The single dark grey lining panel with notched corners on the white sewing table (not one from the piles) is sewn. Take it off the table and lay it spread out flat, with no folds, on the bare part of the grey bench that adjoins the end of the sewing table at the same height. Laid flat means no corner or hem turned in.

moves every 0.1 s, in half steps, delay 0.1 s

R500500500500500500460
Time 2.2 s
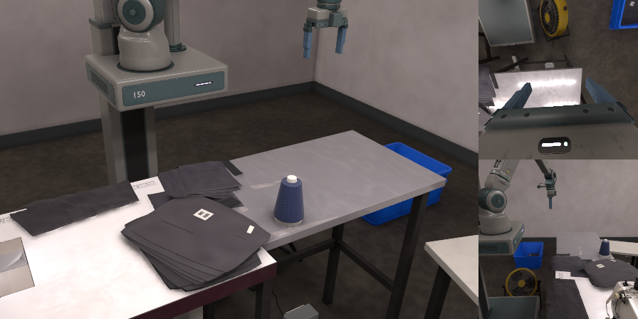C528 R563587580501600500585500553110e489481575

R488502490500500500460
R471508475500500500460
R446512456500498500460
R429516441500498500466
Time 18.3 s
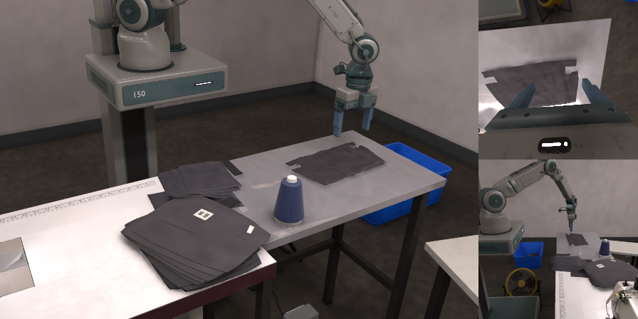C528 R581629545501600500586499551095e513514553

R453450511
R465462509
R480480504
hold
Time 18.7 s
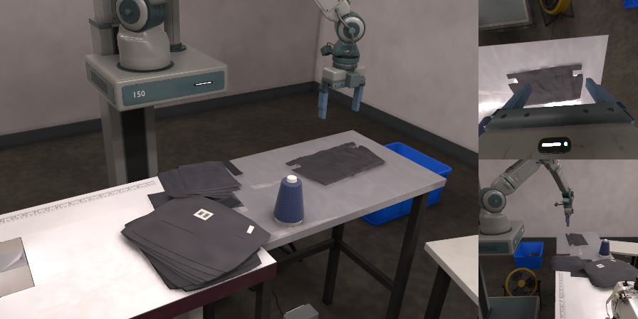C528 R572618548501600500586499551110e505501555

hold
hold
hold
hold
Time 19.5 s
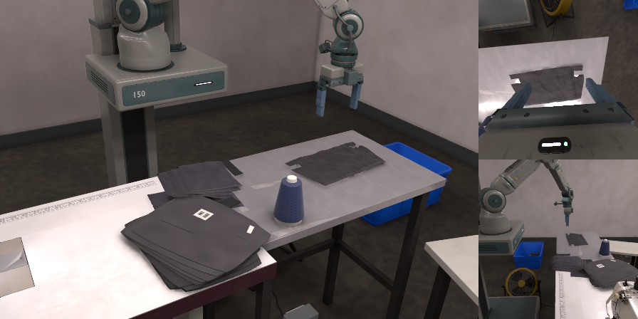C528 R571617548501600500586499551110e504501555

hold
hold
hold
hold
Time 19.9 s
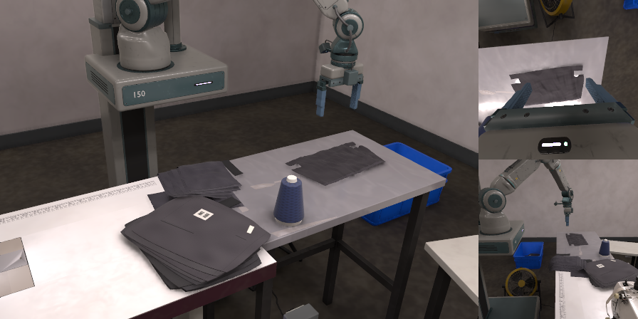C528 R571617548501600500586499551110e504501555

done
